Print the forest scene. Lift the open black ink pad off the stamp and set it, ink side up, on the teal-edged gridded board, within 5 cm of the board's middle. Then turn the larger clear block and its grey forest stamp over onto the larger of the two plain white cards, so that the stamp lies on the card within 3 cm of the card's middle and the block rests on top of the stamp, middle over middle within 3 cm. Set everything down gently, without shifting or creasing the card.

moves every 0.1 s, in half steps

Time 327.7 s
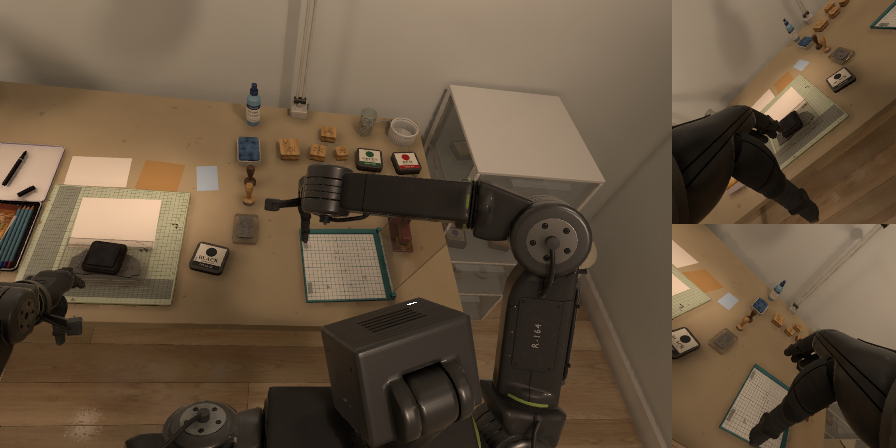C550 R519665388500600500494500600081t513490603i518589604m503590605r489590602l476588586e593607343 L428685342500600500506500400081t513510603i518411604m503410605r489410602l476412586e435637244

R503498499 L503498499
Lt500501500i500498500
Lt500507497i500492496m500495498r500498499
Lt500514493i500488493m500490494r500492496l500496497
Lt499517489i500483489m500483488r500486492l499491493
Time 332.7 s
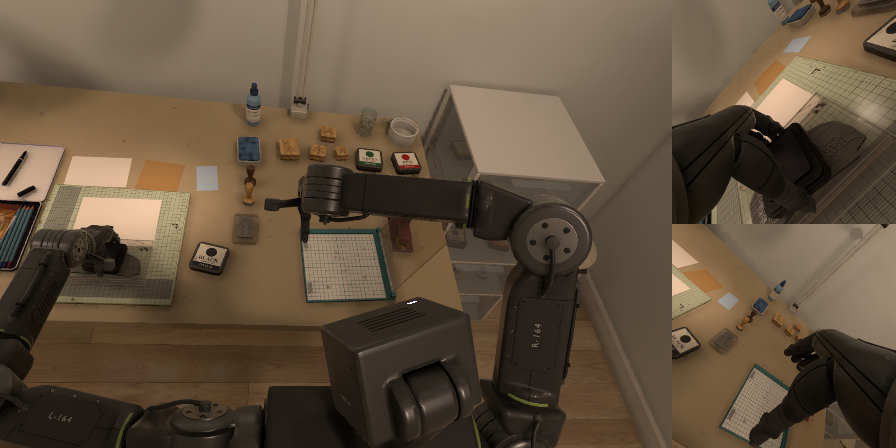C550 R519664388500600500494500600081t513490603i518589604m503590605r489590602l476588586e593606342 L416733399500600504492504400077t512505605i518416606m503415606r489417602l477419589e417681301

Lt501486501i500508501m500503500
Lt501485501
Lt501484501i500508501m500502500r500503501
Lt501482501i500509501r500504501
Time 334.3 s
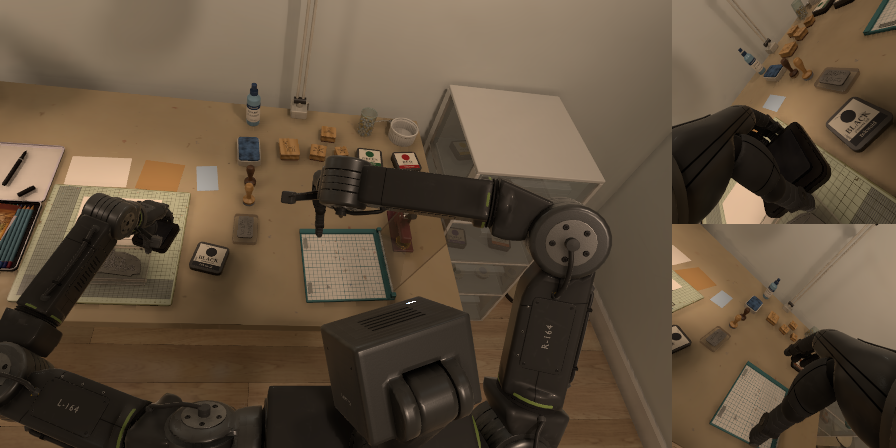C550 R525661389500600500495500600081t513490603i518589604m503590605r489590602l476588586e599606341 L447715406500600503471503404073t513503604i517417606m503417605r489418602l477422590e420682311

R517490501 L631488517501518498500
R517490501 L632492515501516498500
R515492500502502501500 L633494514500516500500
R515492500 L633498514500514500500
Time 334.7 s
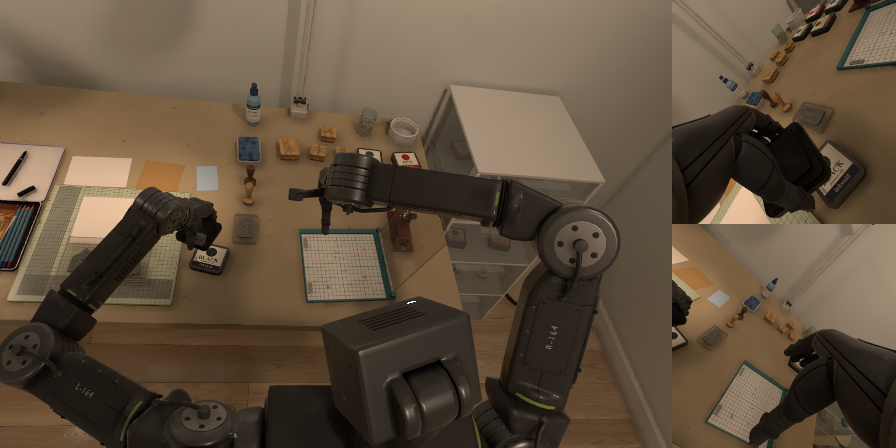C550 R528659389500600500495500600081t513490603i518589604m503590605r489590602l476588586e601605341 L469714409501600503462503408073t513503604i517417606m503417605r489418602l477421590e426687322

R515492500 L634500512500514500500
R515490500 L634502512500514500500
R515490500 L634504510503514499500e561518568
R515490500 L633506507503512499500e558506565
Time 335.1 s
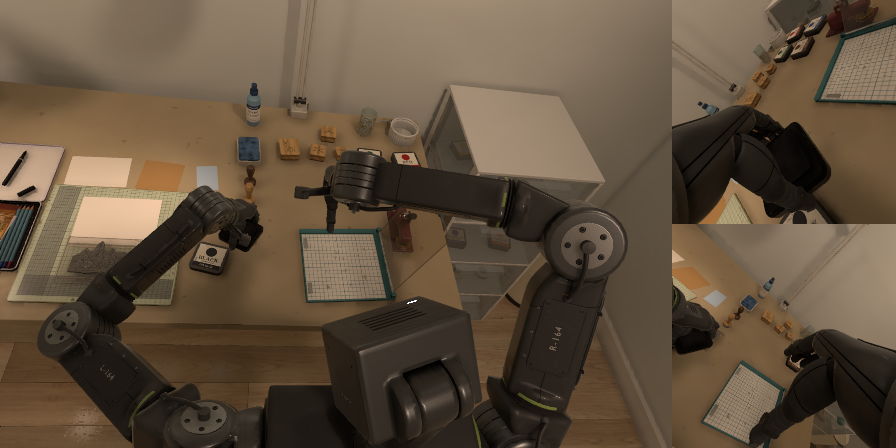C550 R530658390500600501496499600081t513490603i518589604m503590605r489590602l476588586e603605340 L489714411501600503455503411073t513503604i517417606m503417605r489418602l477421590e435691334

R517492501 L634510505501512498500e558496563
R517490501 L632512505500512500500
R517490501 L632516505500512500500
R517490501 L631520502502512501500
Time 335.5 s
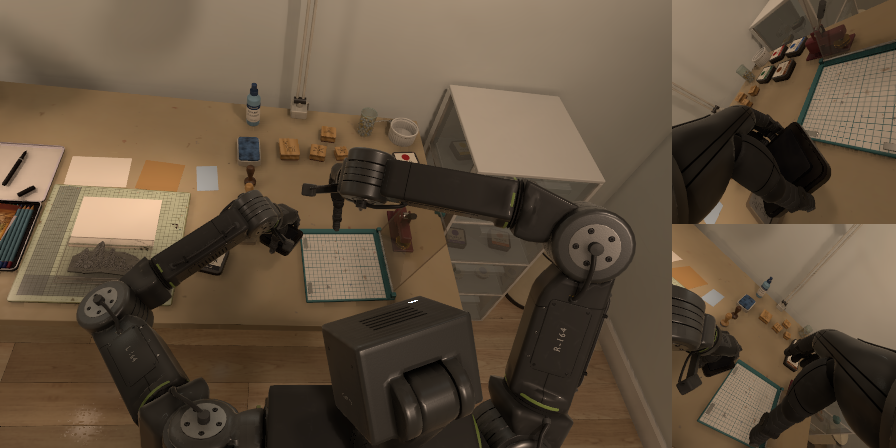C550 R532657390500600501496499600081t513490603i518589604m503590605r489590602l476588586e605605340 L514717413501600503448503415073t513503604i517417606m503417605r489418602l477421590e446691344

R517490501 L630524500503512499500
R517490501500502500500 L628530499501512498500
R519488501 L623540496501512498500
R523486503 L614552495500512500500t499478501r501505501
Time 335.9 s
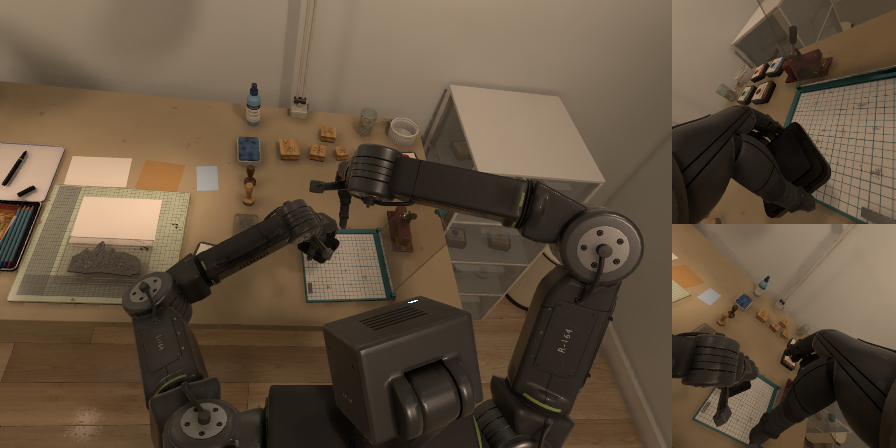C550 R535655391500600500496500600081t513490603i518589604m503590605r489590602l476588586e608605339 L536722413502600502442503419073t513503604i517417606m503417605r489418602l477421590e461695352

R523486503 L597558497502512501500
R521488502 L571558495502512501500e553520509
R515490500 L543546496
L519526497501504498500
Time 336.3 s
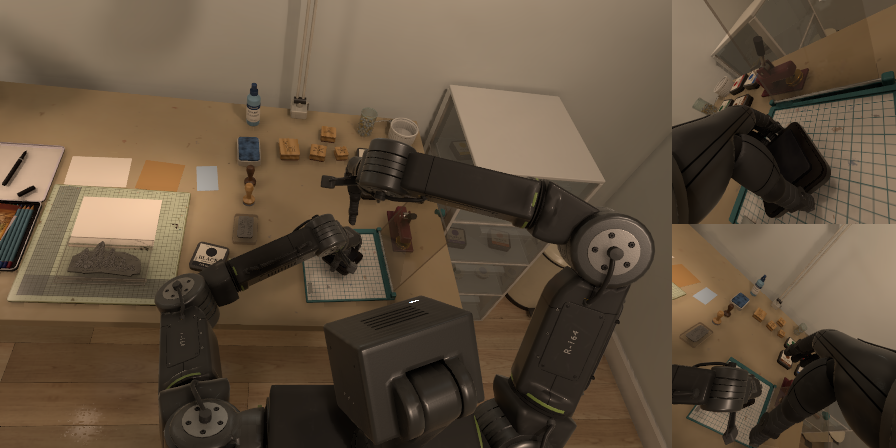C550 R539653391500600500497500600081t513490603i518589604m503590605r489590602l476588586e611605339 L550731413501600503437503423073t512503605i518417606m503417605r490418602l477421590e471699354

L505510498501502498500
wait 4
R502498496
L499498497t500479501m501505501r500504500
hold
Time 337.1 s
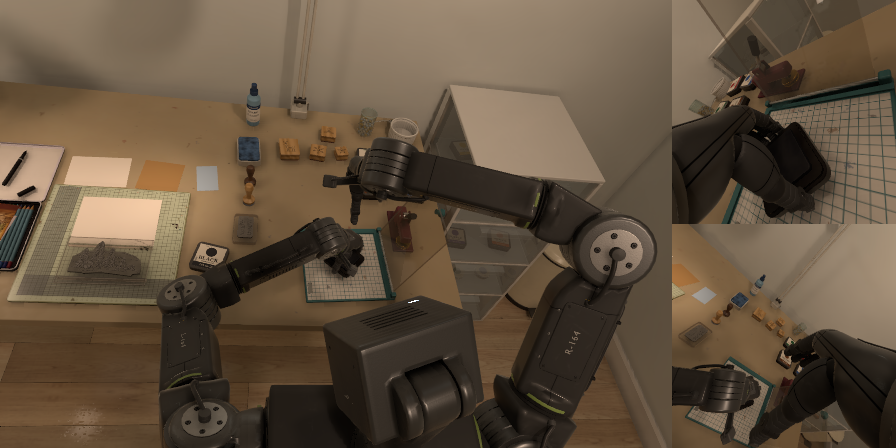C550 R539653391500600500497500600081t513490603i518589604m503590605r489590602l476588586e611605339 L551733413502600503436504423073t512503605i518417606m503417605r490418602l477421590e472699354

hold
L501506498
L501514498
L501520498
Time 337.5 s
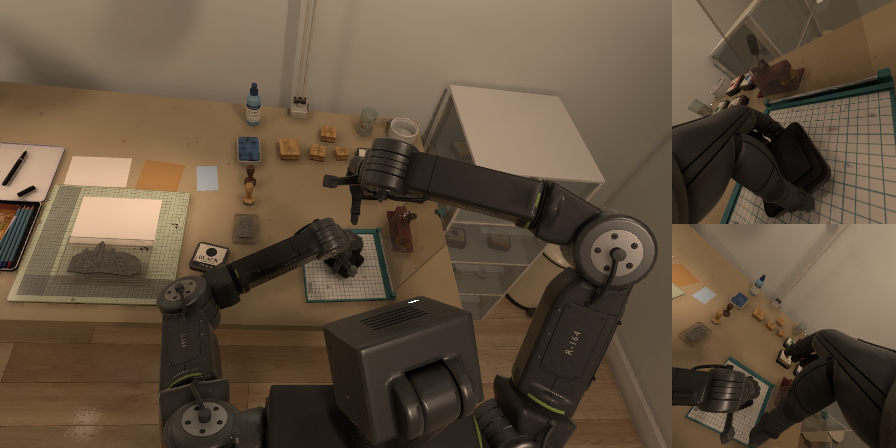C550 R539653391500600500497500600081t513490603i518589604m503590605r489590602l476588586e611605339 L551734413502600503436504423073t512503605i518417606m504417606r490417602l477421590e472700354

L499522497
L499518497
L501514498t500484501i500510501m500503500
Lt500495501i500503501m500501500r500501500l500499500
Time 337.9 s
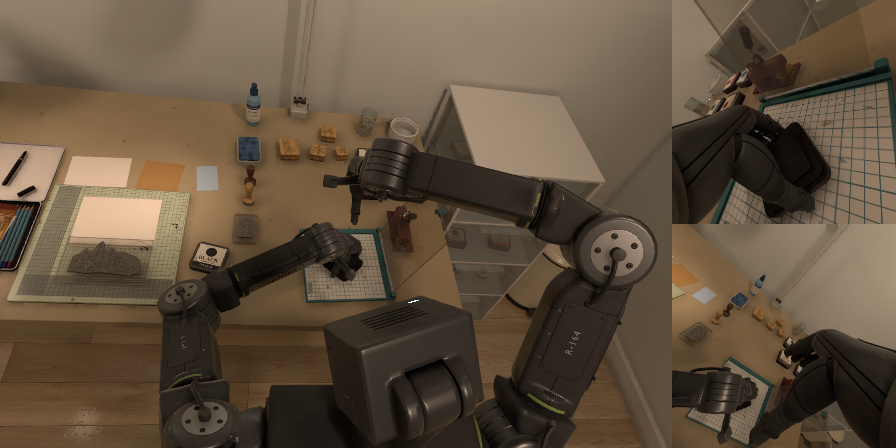C550 R539653391500600500497500600081t513490603i518589604m503590605r489590602l476588586e611605339 L551737412502600503436504423073t512503604i518417606m504417606r490418602l477421590e472701353

Lt500501500i500499500m500499500r500499500
Li500498500m500499500r500498500
Lt500501500m500498500r500498500l500498499
R499498497 Lt501502500i500498500m500497500r500498500l500497499
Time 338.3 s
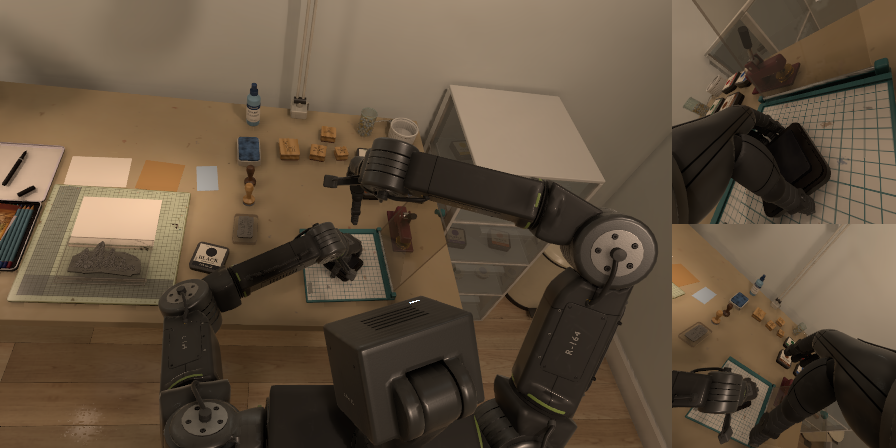C550 R539653391500600500497500600081t513490603i518589604m503590605r489590602l476588586e611605339 L551737413502600503436503423077t512505604i518414605m504415606r490415602l477420590e472701353

Lt501507498i500495498m500494499r500494500l500494497
Lt501512496i500492496m500492497r500491498l500491495
Lt501512495i500494497m500494498
Lt501510496i500494497
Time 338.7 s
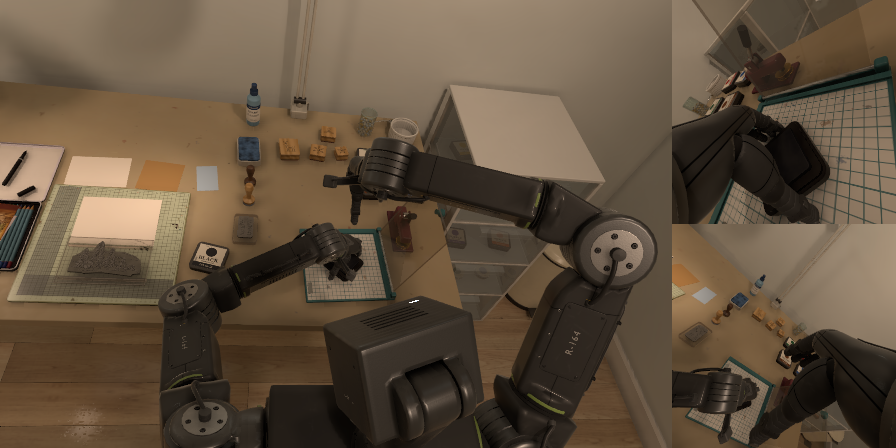C550 R539653391500600500497500600081t513490603i518589604m503590605r489590602l476588586e611605339 L551738413502600503436503423081t512514601i518410604m504408604r489407600l477411585e472701353

Lt501506497l499497498
Lt502499501l499498498
Lt501496502
Ll499497498
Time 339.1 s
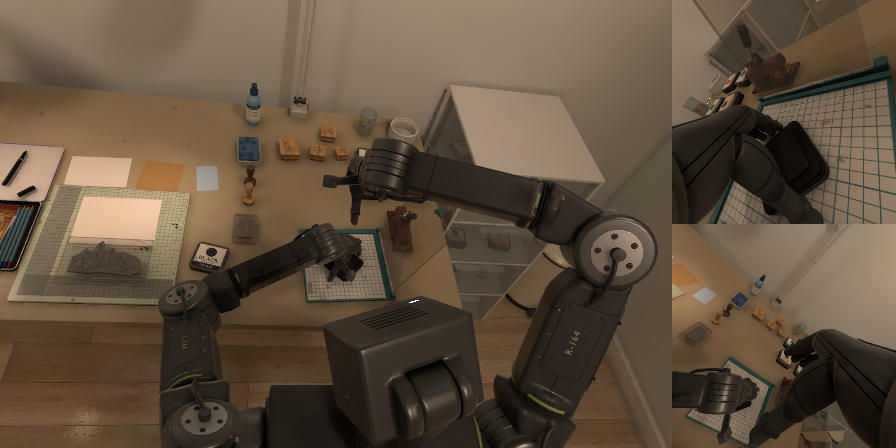C550 R539653391500600500497500600081t513490603i518589604m503590605r489590602l476588586e611605339 L551738412502600503436504423081t514517601i518409604m504407604r489406600l477410584e472702353

Lt499497501
Lt498498500
Ll500500499
Ll500501500
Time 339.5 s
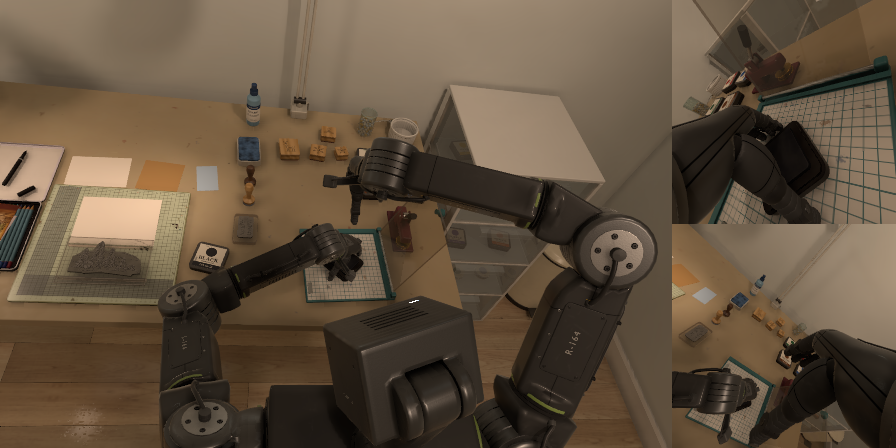C550 R539653391500600500497500600081t513490603i518589604m503590605r489590602l476588586e611605339 L551738412502600503436503423081t513515601i518409604m504407604r489406600l476408583e472702353

Lt499499500l501501501
hold
hold
L499482497
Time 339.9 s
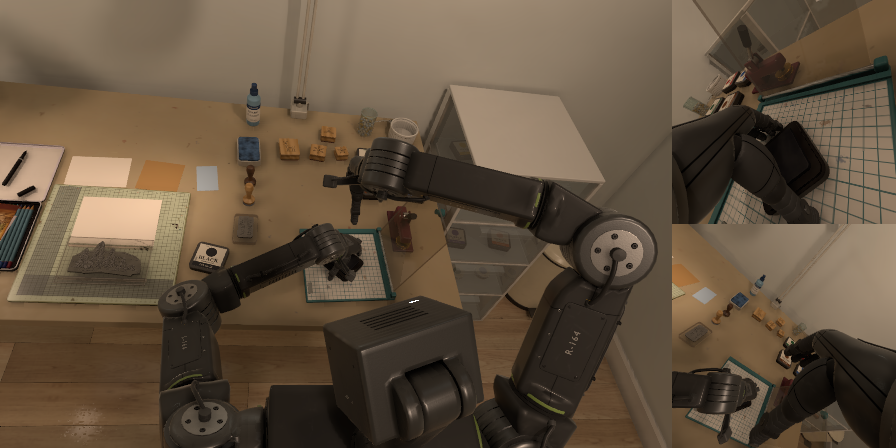C550 R539653391500600500497500600081t513490603i518589604m503590605r489590602l476588586e611605339 L551738412502600503436503423081t512514601i518409603m504407604r489406600l477408583e472702353

L496464498500498500500t500499501i500504501m500503501r500502501l500505503
L484440498500494500500t500494503i500506502m500509502r500508502l500506504
L464426498499488502500t501490503m500512501r500511502l500506504
L431426500501484503500t500490503i500503500r500510501l500506503
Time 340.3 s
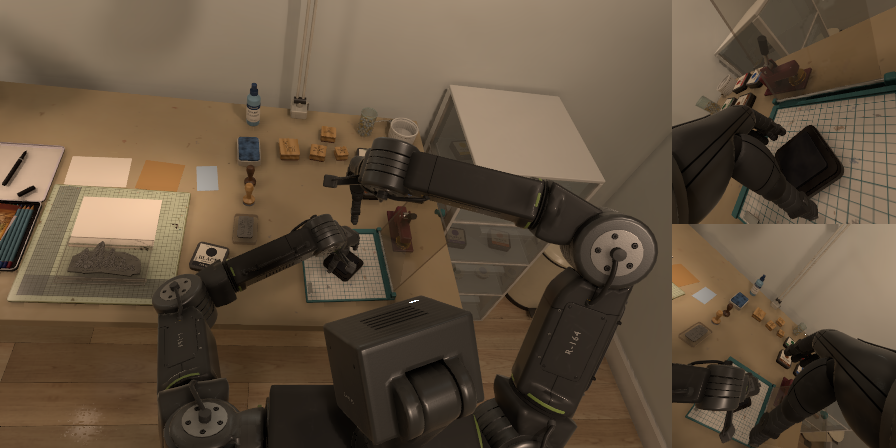C550 R539653391500600500497500600081t513490603i518589604m503590605r489590602l476588586e611605339 L547728412501600503440503420077t513507604i517417606m504417605r490415602l477415587e470698354

L405436500501480503500t500493501i500500499l500502501e426456491
L382452499501480503500i500499499l500502501e407452479
L369464498501480503500i500497498l500499500e402460466
L363474497501482503500i500497498e404472454
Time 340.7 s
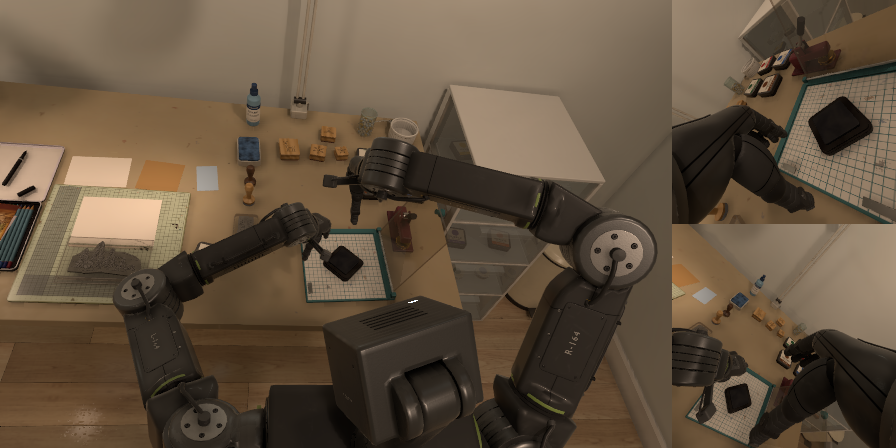C550 R539653391500600500497500600081t513490603i518589604m503590605r489590602l476588586e611605339 L528720413500600504449504414069t512502604i517421607m504419605r490418602l477417588e456692351

L361480497501482503500i500496498l500501501e411478448
L361486497501484503500t500495501i500495499m500502501l500502501
L361488497498484504500t500500501i500494498m500500501
L361490497497484503500t500501500i500498498
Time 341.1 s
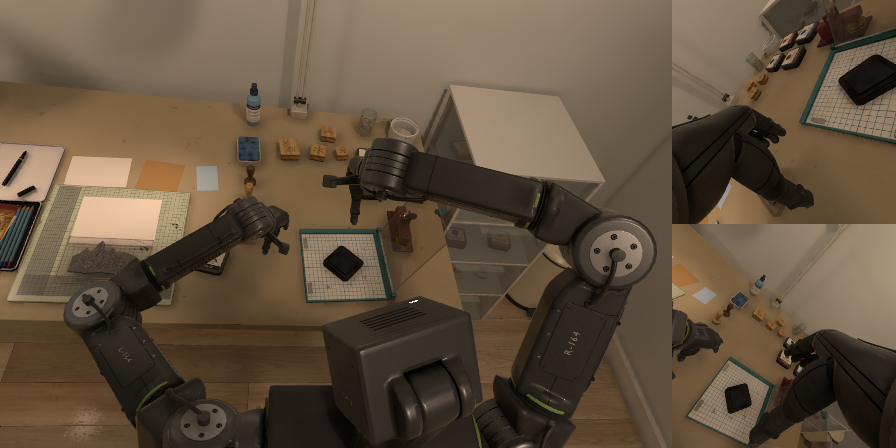C550 R539653391500600500497500600081t513490603i518589604m503590605r489590602l476588586e611605339 L504718412498600505458504410069t512501605i517418606m504420606r490418602l476418589e441688341

L362494495497484503500i500500499m500499500
L362496493495484502500i501499499
L360498492495482502500
L362498493493482501500
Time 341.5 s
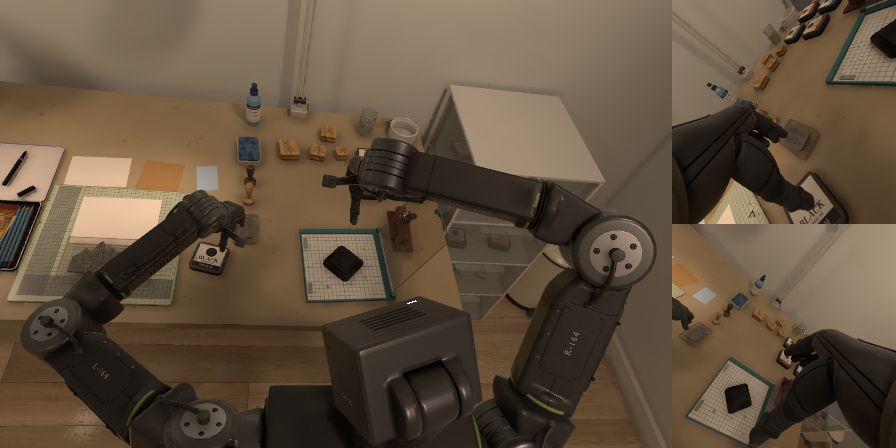C550 R539653391500600500497500600081t513490603i518589604m503590605r489590602l476588586e611605339 L480717412497600502467501406070t512502605i518421607m504419606r490418602l476418589e430685330

L362500493493482501500t500498500i500493498
L362502493491482501500t500491501i500497499m500502500e467474454
L362502493491480501500t501483501i500501500m500504500
L363504491488480502500t501482500i500505501m500505500
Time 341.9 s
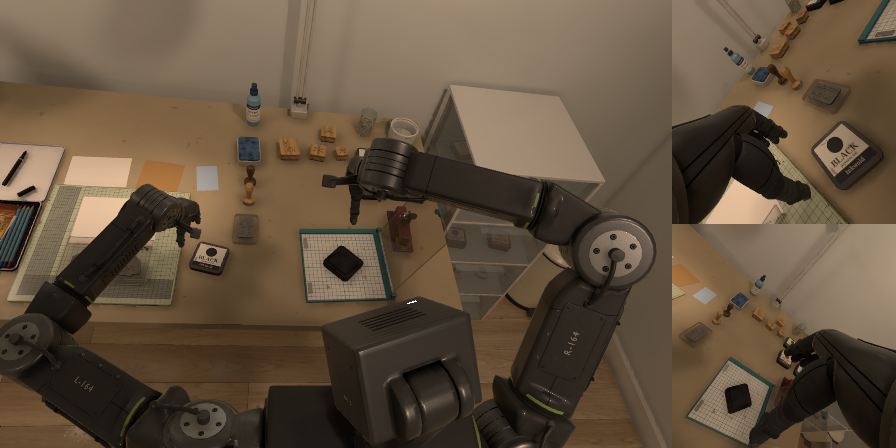C550 R539653391500600500497500600081t513490603i518589604m503590605r489590602l476588586e611605339 L456718411498600496477496403056t513491606i518423607m504422606r490418602l476418589e424681321

L364508489488478502500t500508499i500497498m500499499
L364512489487478501500i500495498m500497500
L366518490485476500500i500494498
L368526489482474501500i500496498
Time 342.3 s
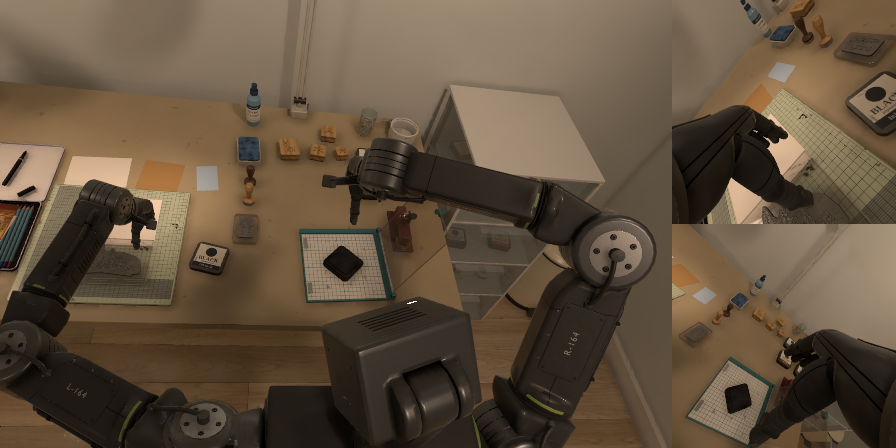C550 R539653391500600500497500600081t513490603i518589604m503590605r489590602l476588586e611605339 L432720409499599487490487401067t513501605i517423607m504420606r490418602l476418589e422679317

L378534491482472501500i500496498
L402538492484474502500i500496498
L430538493488480502500i500496498
L461526495493486501500i500496498
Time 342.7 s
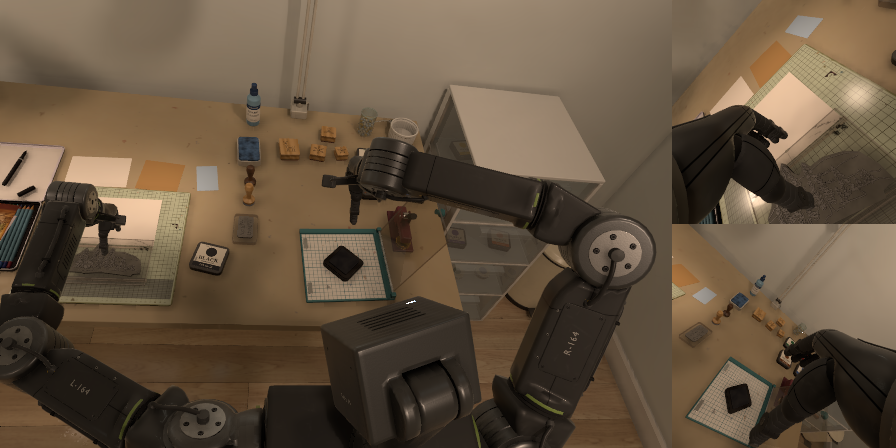C550 R539653391500600500497500600081t513490603i518589604m503590605r489590602l476588586e611605339 L416727407502598479504478402068t513502604i517422607m504420606r490418602l476418589e423680320

L482514497497494503500i501496498
L496502498i501496498
Li500496498
Li500496498
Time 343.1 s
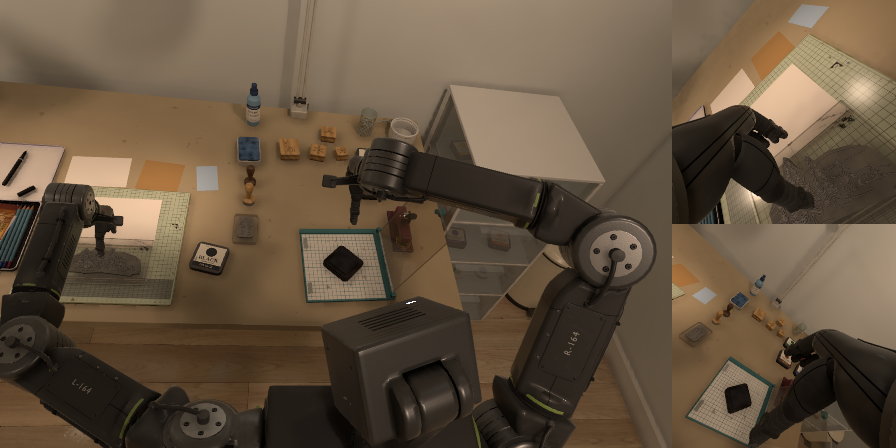C550 R539653391500600500497500600081t513490603i518589604m503590605r489590602l476588586e611605339 L414728407501597478506477403068t513502604i517422607m504420606r490418602l476418589e423681320

Li500496498
Li500496498
Li500496498
L505498498i500496498
Li501496498
Li501496498
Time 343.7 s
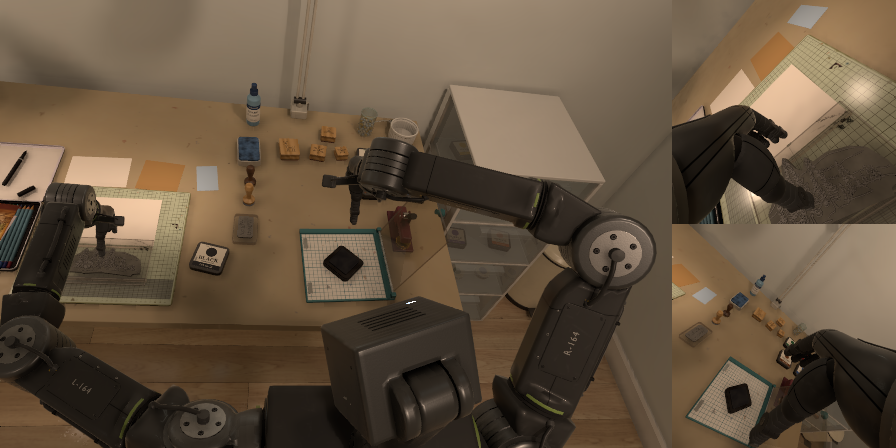C550 R539653391500600500497500600081t513490603i518589604m503590605r489590602l476588586e611605339 L415728407501597478506478403069t513502604i517421607m504420606r490418602l476418589e423681320

L503496499i500496498
Li500496498
Li500496498
Li500496498
L504502500500496500500i500496498
L508508501500488500500i500496498
L512516503500482500500i500496498
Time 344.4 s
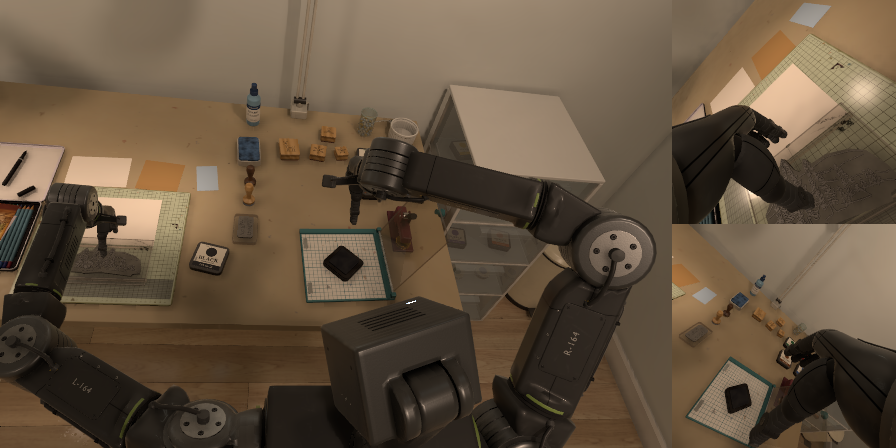C550 R539653391500600500497500600081t513490603i518589604m503590605r489590602l476588586e611605339 L415729408502597478509477403069t513502604i517421607m504420606r490418602l476418589e423681320

L513524501500478500500
L513524495500482500500
L509520482500488500500i501497498
L507510468i501497498
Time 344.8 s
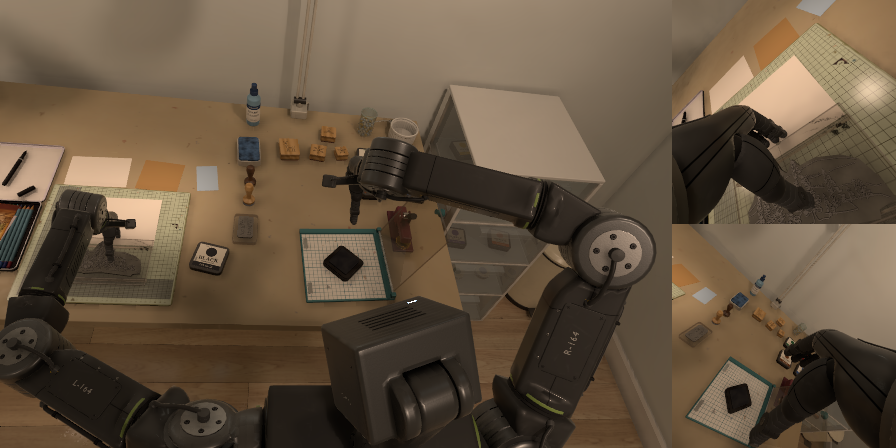C550 R539653391500600500497500600081t513490603i518589604m503590605r489590602l476588586e611605339 L417733407504597478519477404069t513502604i517421607m504419606r490418602l476418589e423682320

L505502457i500497498
L505500450i500497498
L504498448i500496498
L505498446i500496498
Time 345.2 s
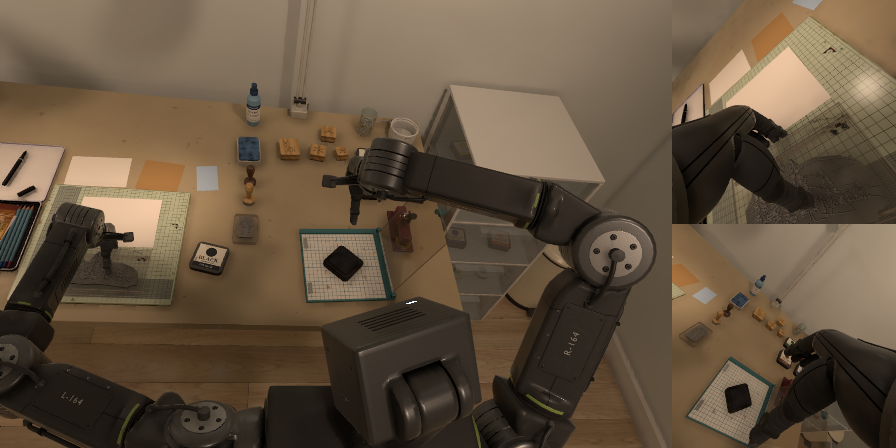C550 R539653391500600500497500600081t513490603i518589604m503590605r489590602l476588586e611605339 L418733399504598478519478404069t513502604i517421607m504419606r490418602l476418589e420681312

L505496446i500496498
L504496448i500496498
L504496450
L505496452
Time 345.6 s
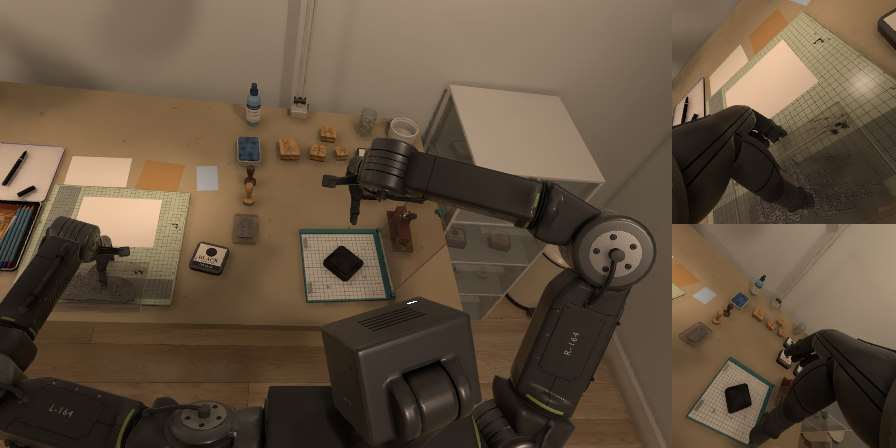C550 R539653391500600500497500600081t513490603i518589604m503590605r489590602l476588586e611605339 L418733390504598478519478404070t513502604i517420607m504419606r490418602l476418589e417677303

L505498457
L504498465
L503498473
L503494482
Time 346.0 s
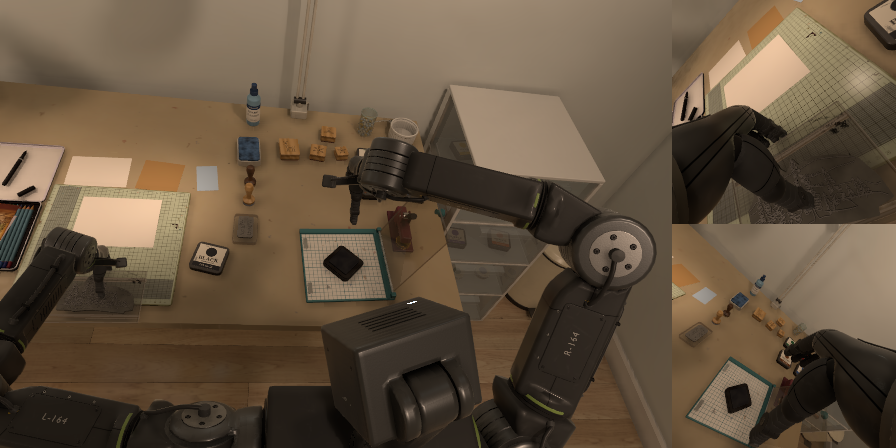C550 R539653391500600500497500600081t513490603i518589604m503590605r489590602l476588586e611605339 L419733384504597478519478404070t513502604i517420607m504419606r490418602l476418589e416674298

L502486490
L502476494504500502500t500494500i500498499m500505500r500507500l500504502
L502466494507500503500t500489500i500504499m500511500r500512500l500510503
L502464486517502507500t500488500m500511500r500513500l500511502
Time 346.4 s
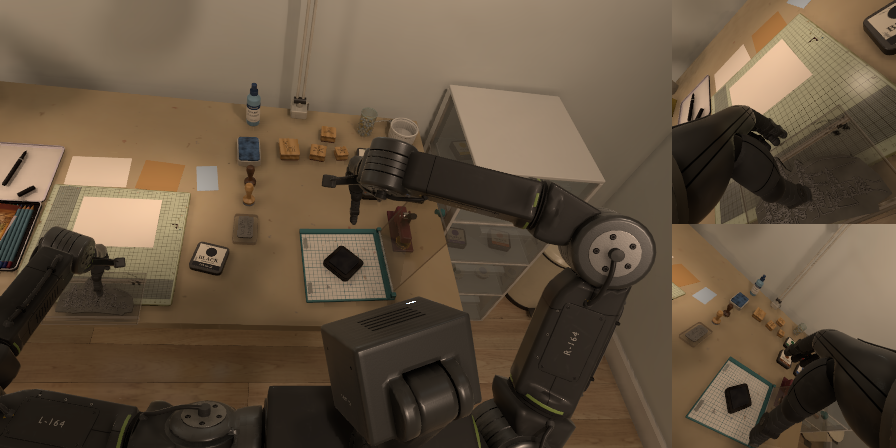C550 R539653391500600500497500600081t513490603i518589604m503590605r489590602l476588586e611605339 L418729383503598481520480404057t513494605i517423607m504427606r490427602l477426592e415672296

L500468474527504509500t500489500m500512500r500512500l500510501
L499476461534506507500t500489500i501505499m500512500r500512500l500511500
L500484452539510505500t500490500i501508499m500511500r500505500l500510500
L500488448542514502500t500496500i500509500m500506500r500505500l500504500e508436417
